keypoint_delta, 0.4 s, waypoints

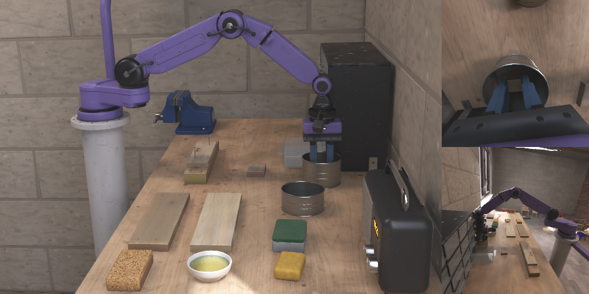R 242 518 1444, 0 100 0, -100 0 8, 29. Camera 565, -1 30 95, 100 4 0

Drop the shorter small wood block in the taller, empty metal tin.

R500523500511500500489500502
